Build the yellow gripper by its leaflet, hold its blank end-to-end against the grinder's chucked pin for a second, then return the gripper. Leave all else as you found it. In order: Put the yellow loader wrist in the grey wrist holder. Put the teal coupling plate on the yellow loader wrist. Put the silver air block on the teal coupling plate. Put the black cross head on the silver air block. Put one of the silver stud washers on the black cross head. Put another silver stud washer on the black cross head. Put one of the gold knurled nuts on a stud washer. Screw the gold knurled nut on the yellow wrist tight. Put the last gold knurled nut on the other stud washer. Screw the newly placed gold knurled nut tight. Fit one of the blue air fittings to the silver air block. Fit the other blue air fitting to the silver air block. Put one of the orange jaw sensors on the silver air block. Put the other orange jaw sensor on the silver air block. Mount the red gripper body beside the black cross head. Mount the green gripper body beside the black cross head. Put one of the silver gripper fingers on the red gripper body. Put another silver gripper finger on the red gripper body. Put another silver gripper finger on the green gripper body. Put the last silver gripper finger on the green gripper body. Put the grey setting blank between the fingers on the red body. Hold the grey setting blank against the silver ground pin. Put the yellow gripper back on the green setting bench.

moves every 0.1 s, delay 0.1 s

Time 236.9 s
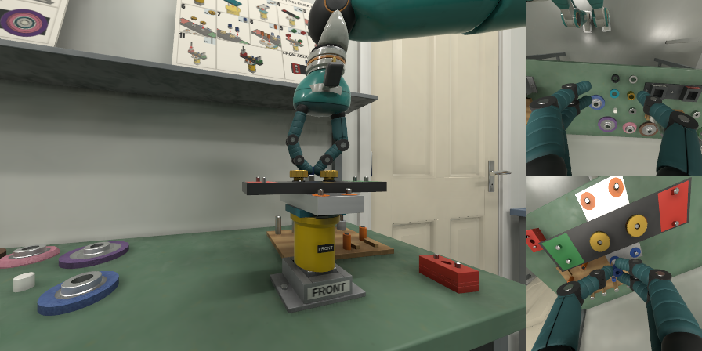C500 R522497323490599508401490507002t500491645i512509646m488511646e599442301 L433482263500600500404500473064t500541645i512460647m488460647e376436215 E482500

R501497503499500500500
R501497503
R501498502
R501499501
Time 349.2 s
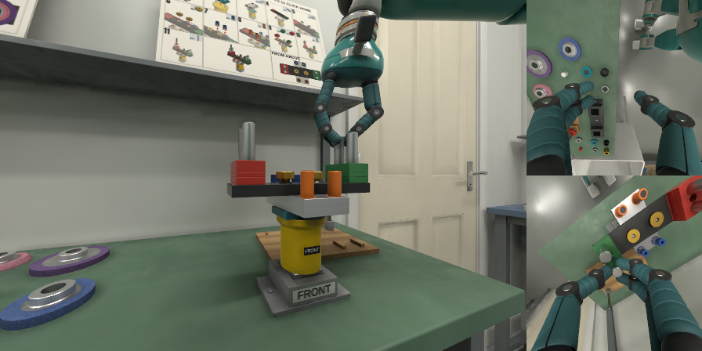C500 R532485320488599502403488521003t500490645i512510647m488509646e608446297 L434482262500600500528500404056t500537646i512464647m488464647e376436216 E482500

hold
Rt500506498i500494498m500495498
Rt500501500i500499500m500499500
R500499500t500499500i500501500m500501500
R500499500t500498500i500502500m500503500
Rt500496499i500504499m500504499
R500498500t500494499i500506499m500506499
R500494500t500495500i500506499m500507500
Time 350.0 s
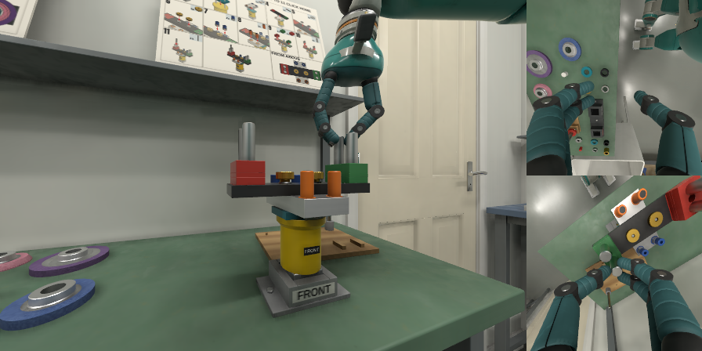C500 R532485320488599503403488521009t500487645i512513647m488512646e608446297 L434482262500600500528500404056t500537646i512464647m488464647e376436216 E482500

R501488500499500500500i500504500m500504501
R502484502496503500500
R505483505493507501500t500499500
R512486512489513503500
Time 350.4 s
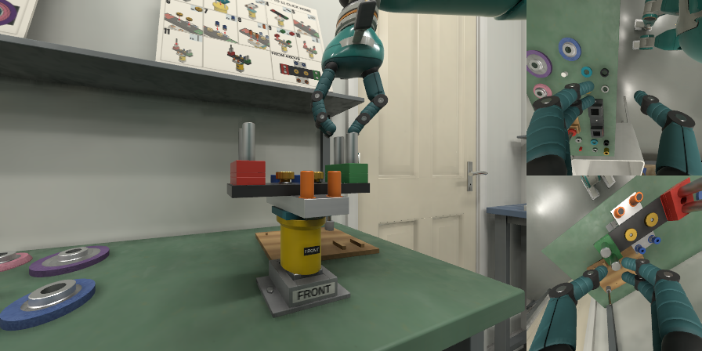C500 R533480320488599500403488523019t500482645i512518646m488518647e607445297 L434482262500600500528500404056t500537646i512464647m488464647e376436216 E482500

R519492520485517505500
R526502528481521507500
R529511533478525510500
R527521535478528514500
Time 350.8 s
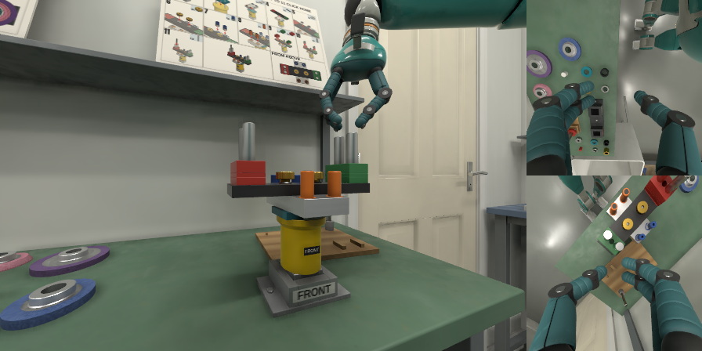C500 R540476328479596483413489548020t500481645i512518646m488518647e608447297 L434482262500600500528500404056t500537646i512464647m488464647e376436216 E482500

R523529535479528516500
R518533534481528518500
R515535533483529521500e512514493
R513536532486529523500e514515490
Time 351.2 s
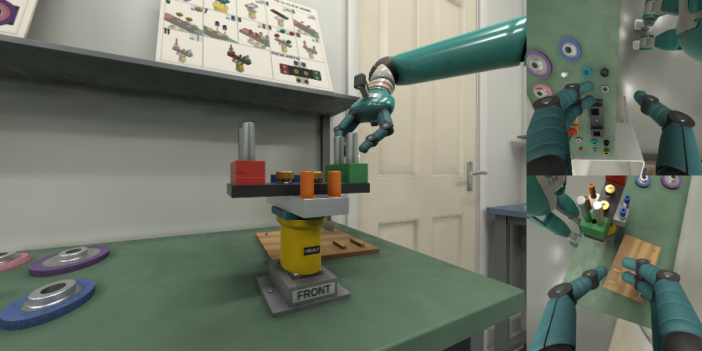C500 R549487342448579469442494581020t500481645i512518646m488518647e613454295 L434482262500600500528500404056t500537646i512464647m488464647e376436216 E482500

R511534531490527523500
R509527523494520517500
R505517514497513511500e509518495
R502511509499509508500e510524495
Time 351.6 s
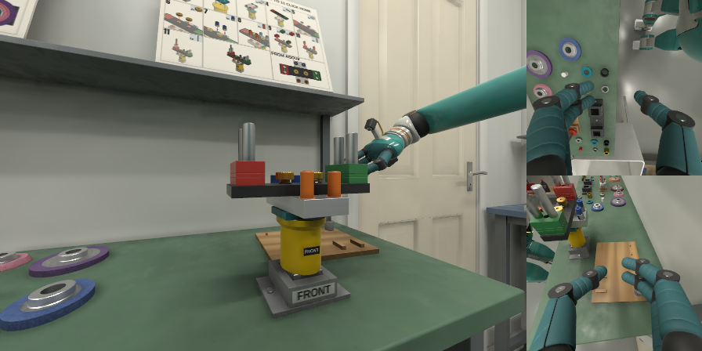C500 R553501356416552485480497598020t500481645i512518646m488518647e618463292 L434482262500600500528500404056t500537646i512464647m488464647e375437216 E482500

R502511508499508507500e509526494 Le499502501
R503510508498508508500e507525494
R503511508498509508500e507525495
R503514510498510509500e507526492
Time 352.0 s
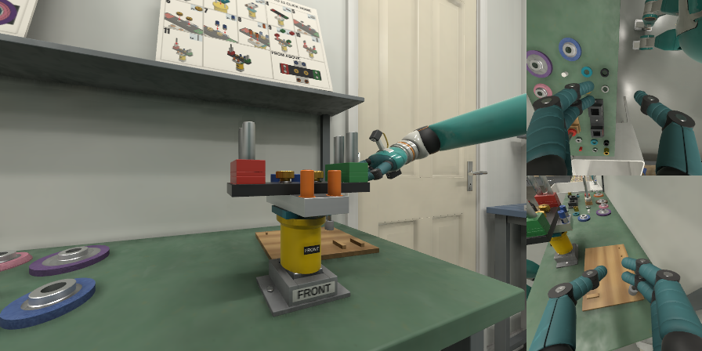C500 R553504359410543493491497600020t500481645i512518646m488518647e621471291 L434482262500600501528501404056t500537646i512464647m488464647e375437216 E482500

R504517513499512512500e507534490
R505519517500516515500e507542487
R506520515500515513500e505542487
R504515511501511510500e502533489
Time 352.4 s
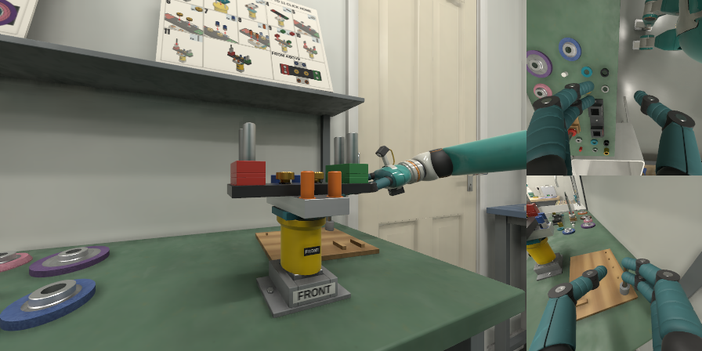C500 R555512366404525512513500599020t500481645i512518646m488518647e624490285 L434482262500600500528500404056t500537646i512464647m488464647e375437216 E482500

R502508506501507506500e501520493
hold
hold
hold
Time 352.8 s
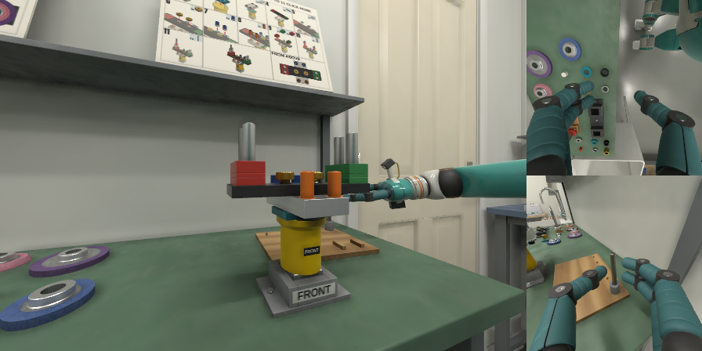C500 R556515369404517521521500598020t500481645i512518646m488518647e625495283 L434482262500600500528500404056t500537646i512464647m488464647e375437216 E482500

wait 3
R498501501
R496501501e498506501
R493502501e497509502
R490503501e496509503
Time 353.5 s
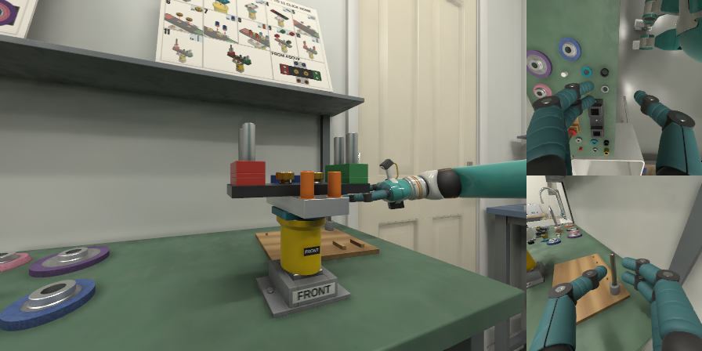C500 R555515369404517521521500598020t500481645i512518646m488518647e624496284 L434482262500600500528500404056t500537646i512464647m488464647e375437216 E482500

R487502503e494511504
R485502503500499500500e492513504
R487502502e493512504
R489502502e494509503
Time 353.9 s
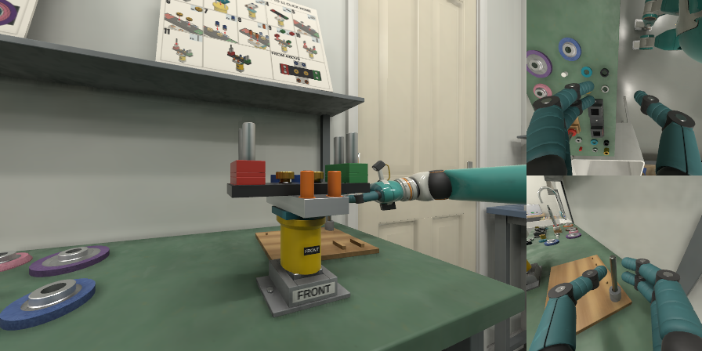C500 R550516370404518520520500598020t500481645i512518646m488518647e622501285 L434482262500600500528500404056t500537646i512464647m488464647e375437217 E482500

R492502502e495508502
R495500501e496507501
Re499503500
hold
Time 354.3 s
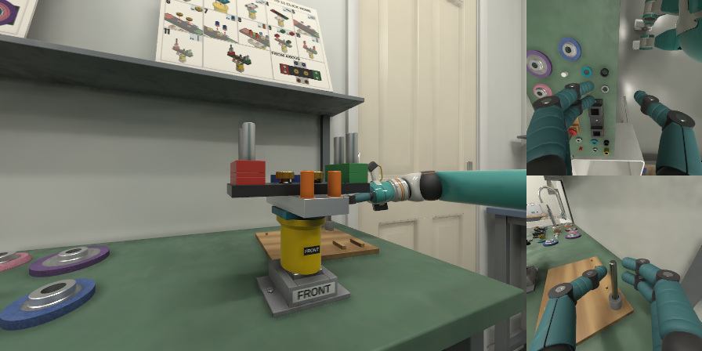C500 R546516370404518520520500598020t500481645i512518646m488518647e619505286 L434482262500600500528500404056t500537646i512464647m488464647e375437216 E482500

hold
hold
Rt500504500i500495500m500495500
hold
Rt500504500m500495500
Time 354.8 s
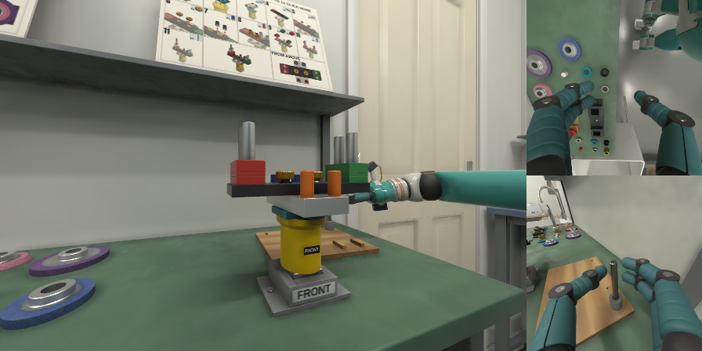C500 R546516370404518520520500598019t500482645i512518646m488517647e620505286 L434482262500600500528500404056t500537646i512464647m488464647e375437217 E482500

Rt500504500i500495500m500495500
Rt500504500i500495500m500495500
Rt500504500i500495500m500494500
Rt500499500i500495500m500499499
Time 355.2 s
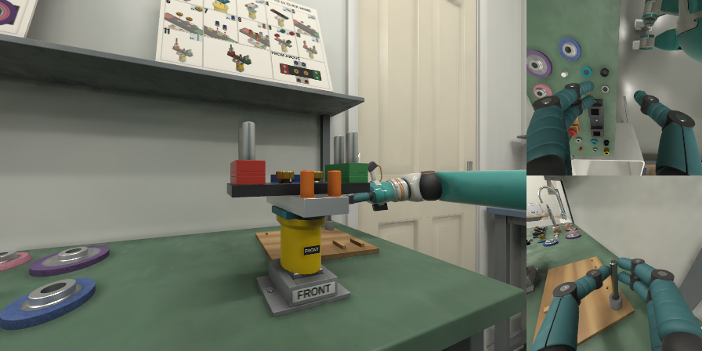C500 R546516370404518520520500598008t500487645i512512647m488512647e620505286 L434482262500600500528500404056t500537646i512464647m488464647e375437216 E482500

Rt500501500i500499500m500498499
Rt500506497i500497498m500495497
Rt500512495i500494497m500491497
Rt500514494i500491496m500489496
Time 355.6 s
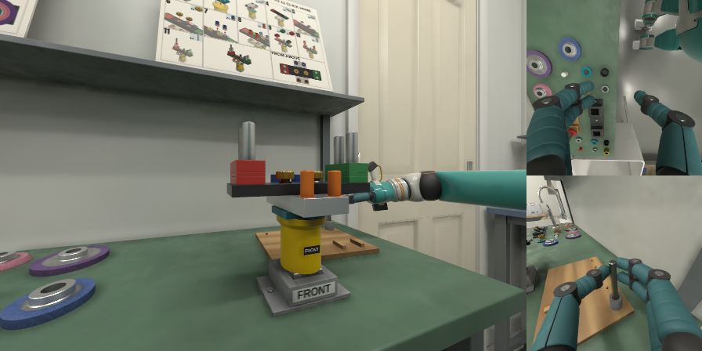C500 R546516370404518520520500598006t500487646i512510647m488511647e620504286 L434482262500600500528500404056t500537646i512464647m488464647e375437216 E482500

Rm500489496
hold
hold
Rt500506498i500496498m500494498
Rt500499500i500499500m500499500
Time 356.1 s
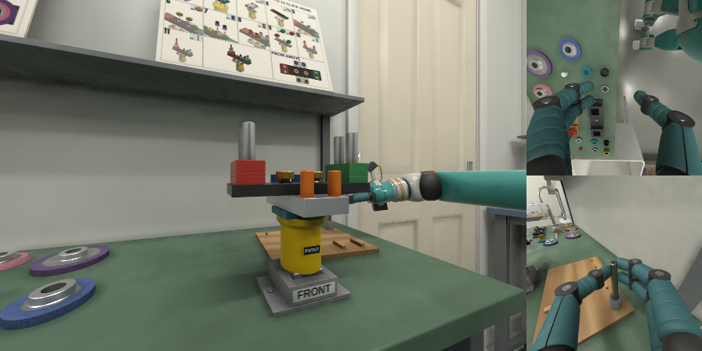C500 R546516370404518520520500598004t500489645i512509646m488510647e620504286 L434482262500600500528500404056t500537646i512464647m488464647e375437217 E482500

Rt500499500i500502500m500502500
Rt500498500i500503500m500503500
Rt500497500i500504500m500504500
hold
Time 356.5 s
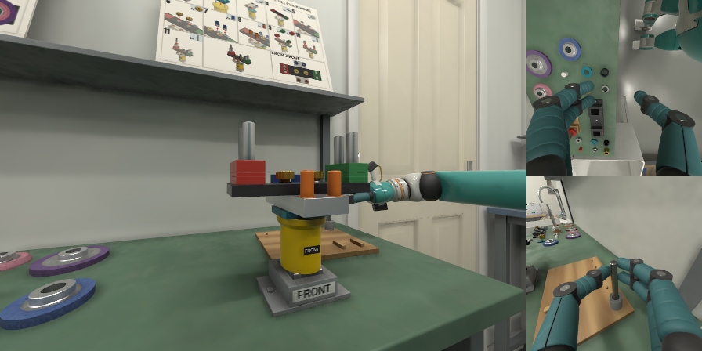C500 R546516370404518520520500598010t500486645i512512646m488513647e620504286 L434482262500600500528500404056t500537646i512464647m488464647e375437217 E482500

Ri500503500m500503500
Ri500503500
Rt500499500
hold
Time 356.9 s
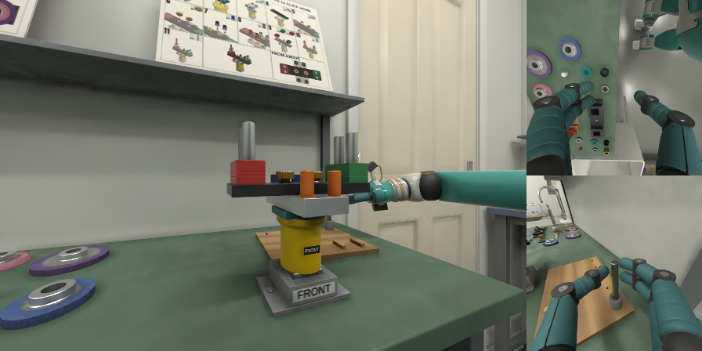C500 R546516370404518520520500598014t500484645i512515646m488516647e620505286 L434482262500600500528500404056t500537646i512464647m488464647e375437217 E482500

hold
R501500500
R502500500e498506499
R502500500e498507497
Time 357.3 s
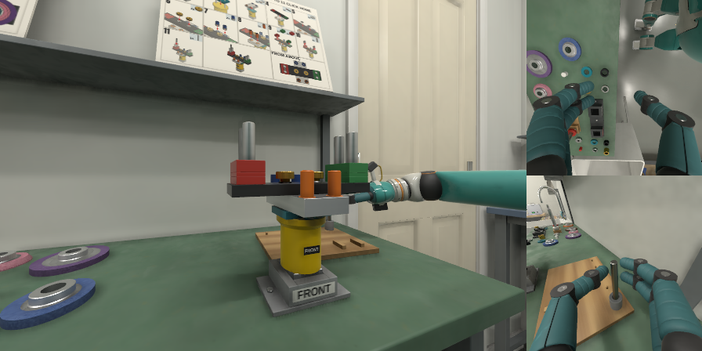C500 R546516370404518520520500598016t500483645i512516646m488516647e620505286 L434482262500600500528500404056t500537646i512464647m488464647e375437217 E482500

R501500500e499505498
hold
hold
hold
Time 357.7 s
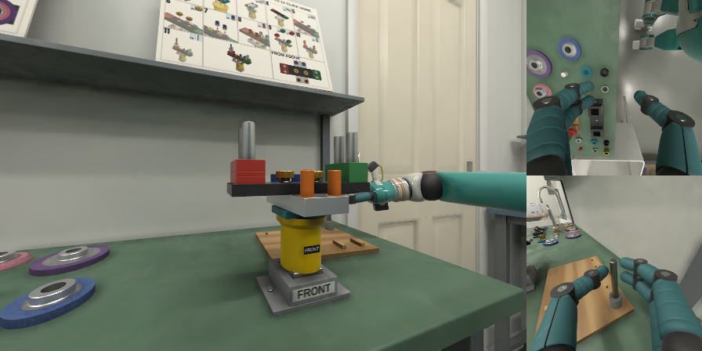C500 R547516370404518520520500598016t500483645i512516646m488516647e619507286 L434482262500600500528500404056t500537646i512464647m488464647e375437217 E482500

hold
Rt500505500i500495500m500494499
hold
Rt500505500i500495500m500494500
Rt500505500i500495500m500495500
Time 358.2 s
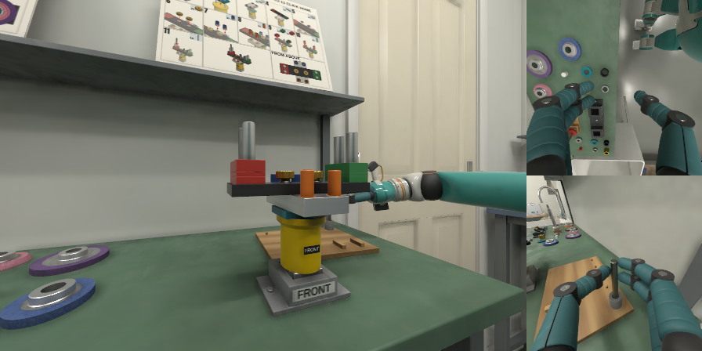C500 R547516370404518520520500598008t500487646i512512647m488512647e619507286 L434482262500600500528500404056t500537646i512464647m488464647e375437217 E482500

Rt500500499i500498500m500501500
Rt500505497i500497498m500496498
Rt500510495i500493496m500493496
Rt500514494i500491496m500490496
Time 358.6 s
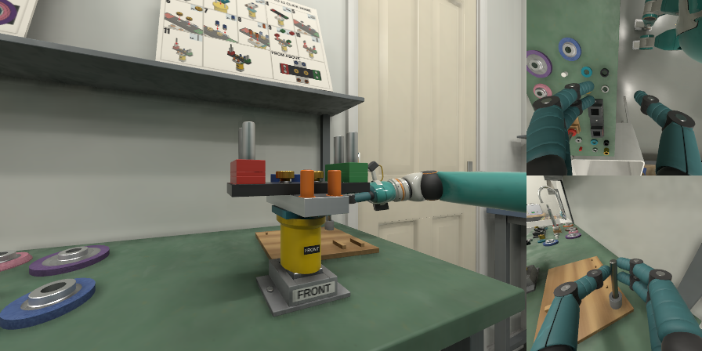C500 R547516370404518520520500598006t500487645i512511646m488511647e619507286 L434482262500600500528500404056t500537646i512464647m488464647e375437217 E482500

hold
Rt500512495
Rm500490496
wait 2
R500497500
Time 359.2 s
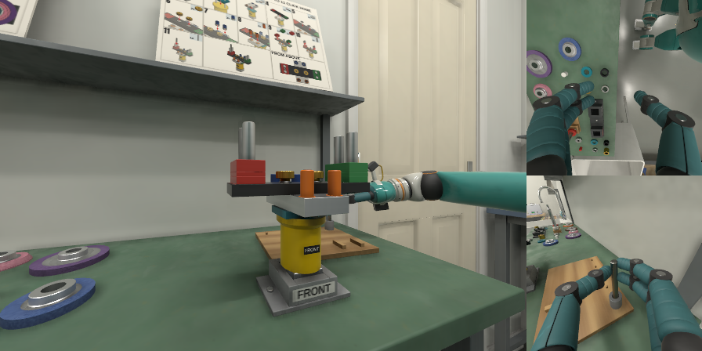C500 R547516370404518520520500598005t500489645i512511646m488511646e619507286 L434482262500600500528500404056t500537646i512464647m488464647e375437217 E482500

R500494500e499502499
R500491500e498503499
R500490500e499501500
R500487500
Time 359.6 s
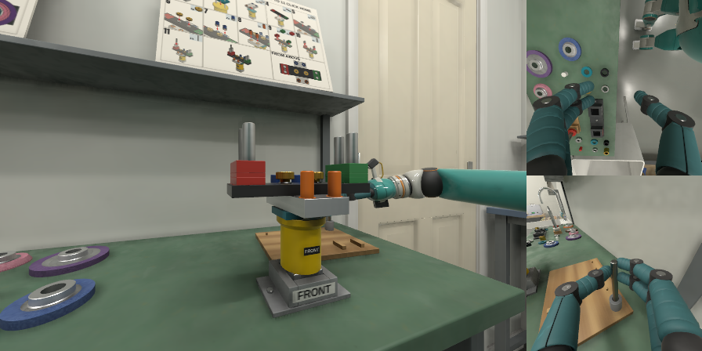C500 R547514370404518520520500598005t500489645i512511646m488511646e619507286 L434482262500600500528500404056t500537646i512464647m488464647e375437216 E482500

R500485500
R500484500
R499486499e500499500
R497483495500500501500e501501497
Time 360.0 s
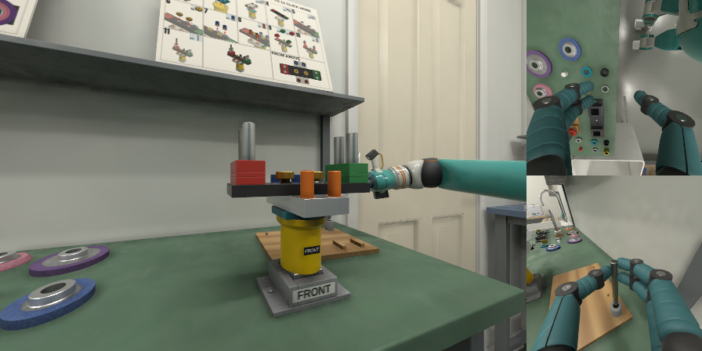C500 R547508370404518520520500598005t500489645i512511646m488511646e619505286 L434482262500600500528500404056t500537646i512464647m488464647e375437216 E482500

R493477489e505497495
R487468481500497500500e509489495
R480463473500494500500e510484496
R475462467500492500500
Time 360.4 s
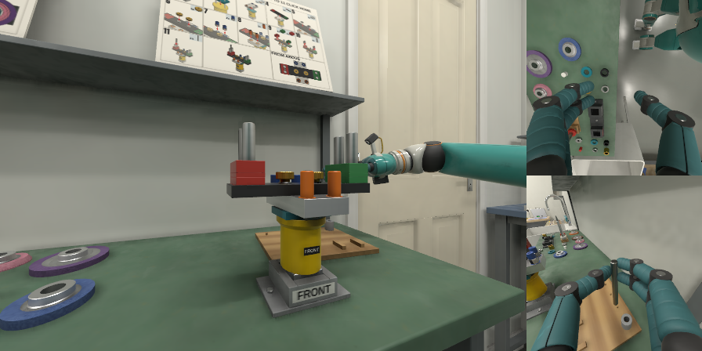C500 R543496364403518517517500598005t500489645i512511646m488511646e621503285 L434482262500600500528500404056t500537646i512464647m488464647e375437216 E482500

R472463462500491500500
R470466460500491501500
R468468459500491501500e498498503
R468469460500491501500
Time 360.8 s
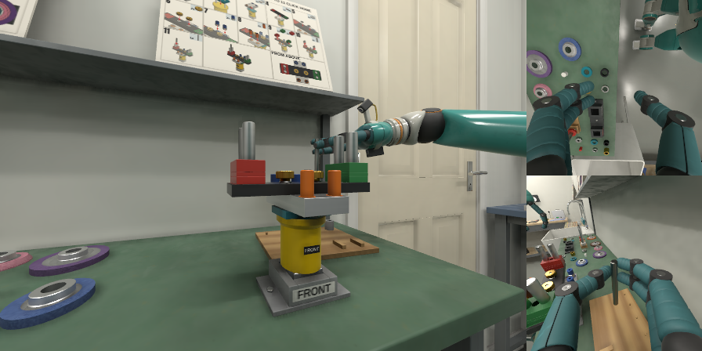C500 R528480345402517503503500600005t500489645i512511646m488511646e624497284 L434482262500600500528500404056t500537646i512464647m488464647e375437217 E482500

R468470459500491500500
R468471458500491500500
R468472458500491501500
R466476457500490501500
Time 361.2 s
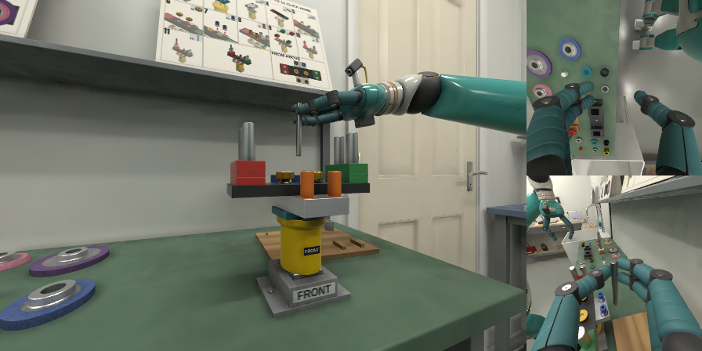C500 R515468326402517490490500600005t500489645i512511646m488511646e622492288 L434482262500600500528500404056t500537646i512464647m488464647e375437217 E482500

R465480457500491500500e490485515
R467487461500493500500e491486513
R470493466500495501500e491489512
R478498477e492494509
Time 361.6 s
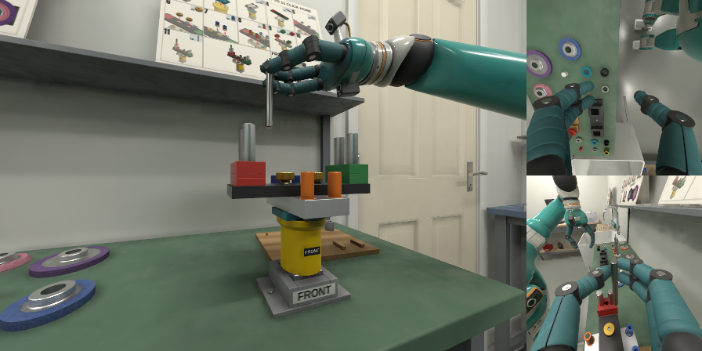C500 R500462309404517480479500598005t500489645i512511646m488511646e618486294 L434482262500600500528500404056t500537646i512464647m488464647e375437217 E482500

R487500487
R494500494
R498501498500500500500
R500500500
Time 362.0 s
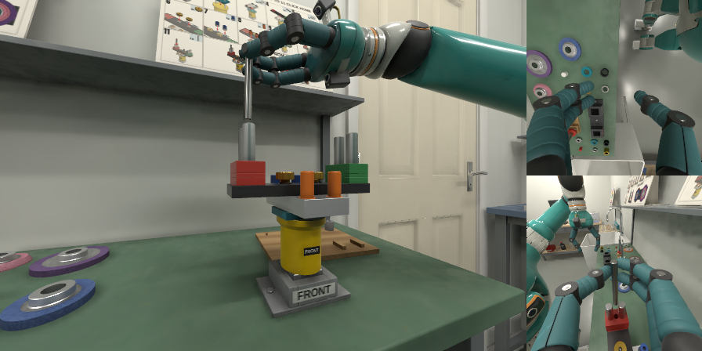C500 R497462305404517479479500598005t500489645i512511646m488511646e617485295 L434482262500600500528500404056t500537646i512464647m488464647e375437216 E482500

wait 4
R500501500
R500502499501500499500
R499503498502500499500
R499505498502500499500
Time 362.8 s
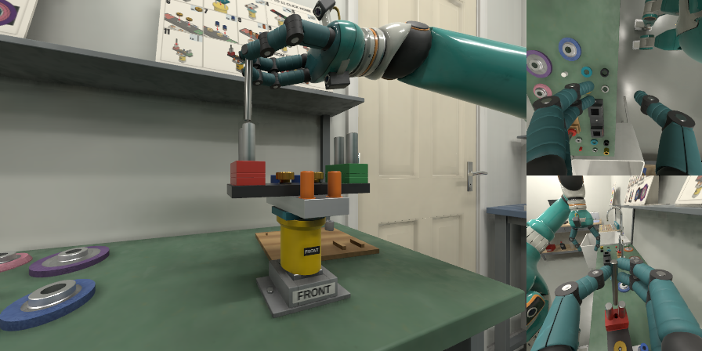C500 R497463305404518479479500598005t500489645i512511646m488511646e617485295 L434482262500600500528500404056t500537646i512464647m488464647e375437216 E482500

R499506499
R500506500
R500507500
R500507500
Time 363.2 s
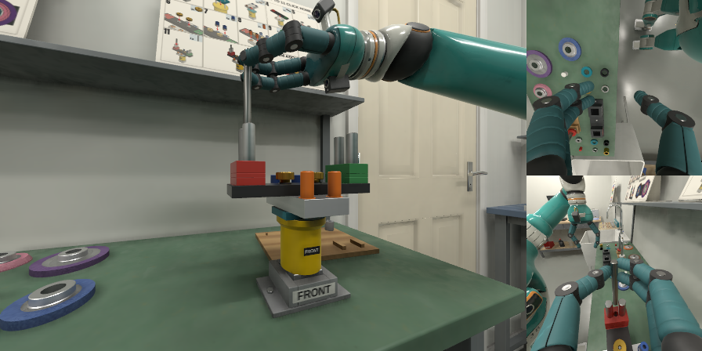C500 R497465305404519480479498598005t500489645i512511646m488511646e617486295 L434482262500600500528500404056t500537646i512464647m488464647e375437216 E482500

R500508500
R500510500
R500512500
R500512500
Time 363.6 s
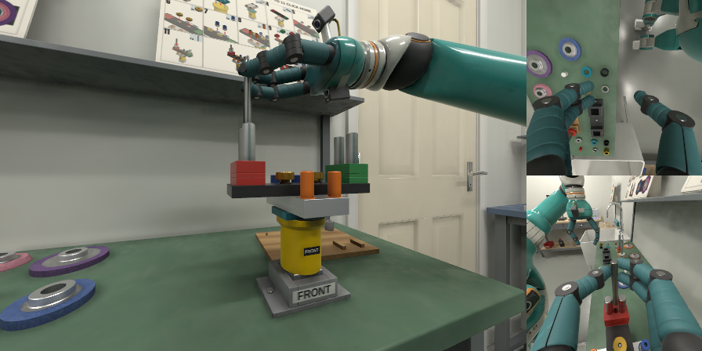C500 R497469305404519480479498598005t500489645i512511646m488511646e617488294 L434482262500600500528500404056t500537646i512464647m488464647e375437216 E482500

R500511500
R500508499t500510496i500490496m500489495
R500506499
R500503500
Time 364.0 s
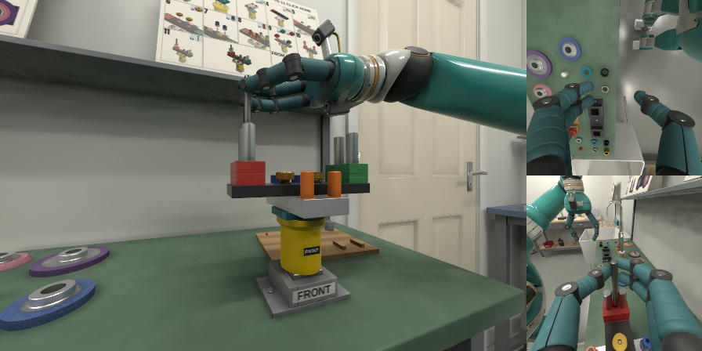C500 R496473305404519480479498598005t500489645i512511646m488511646e618491293 L434482262500600500528500404056t500537646i512464647m488464647e375437216 E482500

hold
hold
R500500500
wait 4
R500500500
R500501500500500501500
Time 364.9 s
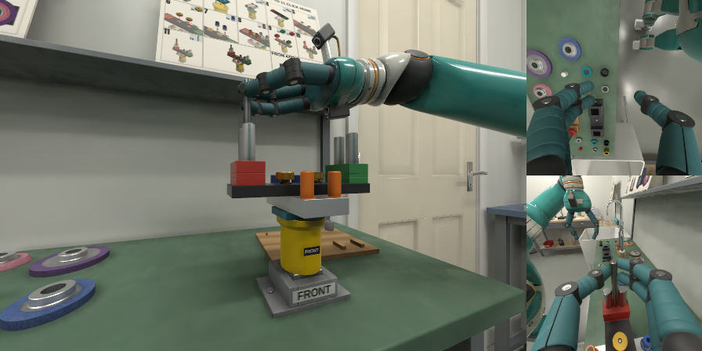C500 R496474305404519480479498598005t500488645i512510646m488510646e618491293 L434482262500600500528500404056t500537646i512464647m488464647e375437216 E482500

R500502500500500502500
R499503499500500502500
R499504499500500502500
R499505500
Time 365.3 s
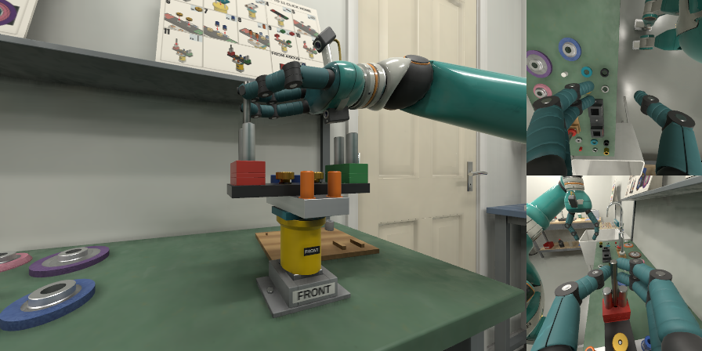C500 R496475304404516480479498598005t500488645i512510646m488510646e618493292 L434482262500600500528500404056t500537646i512464647m488464647e375437216 E482500

R500505501
R500507500
R500508500
R500507500
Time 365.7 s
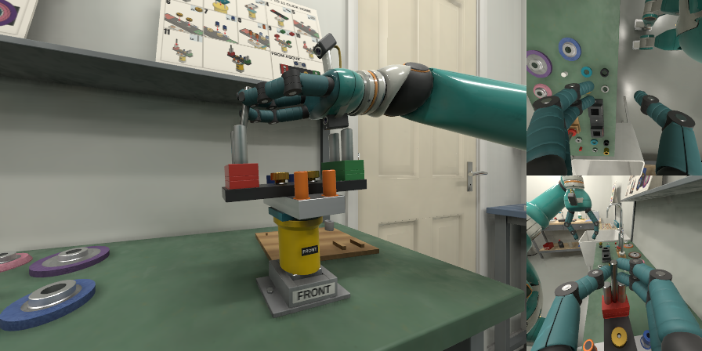C500 R496477304403515480479497598004t500488645i512510646m488510646e618496292 L434482262500600500528500404056t500537646i512464647m488464647e375437216 E482500

R500500500500500500500
hold
hold
hold
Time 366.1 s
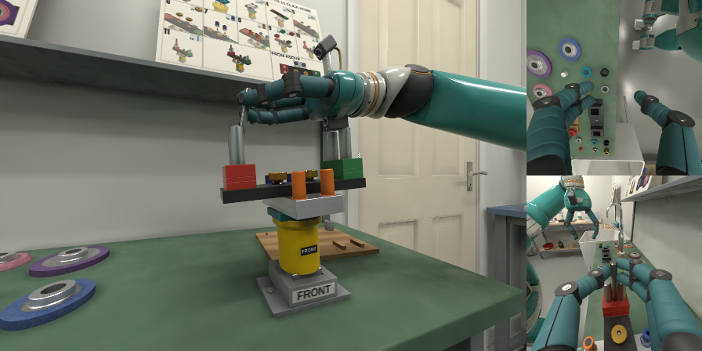C500 R496477304403515480479497598004t500488645i512510646m488510646e618496292 L434482262500600500528500404056t500537646i512464647m488464647e375437216 E482500

hold
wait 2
R500499500500500499500
R500498500
hold
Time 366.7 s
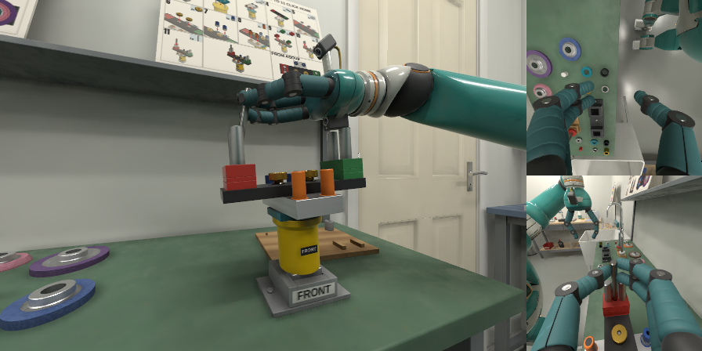C500 R496477304403516480479497598004t500488645i512510646m488510646e618495292 L434482262500600500528500404056t500537646i512464647m488464647e375437216 E482500

Rt500511495i500492496m500491496
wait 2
R500499500
R500497500
R500495500
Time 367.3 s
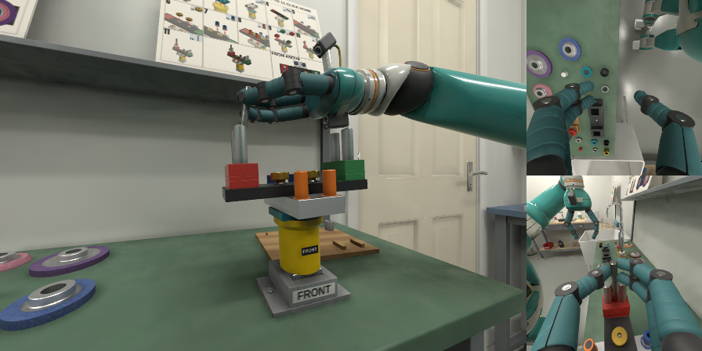C500 R496477304403516480479497598004t500489645i512510646m488510646e618495292 L434482262500600500528500404056t500537646i512464647m488464647e375437216 E482500

R500494500
R500495501500500499500
R501496501500500497500
R501498501
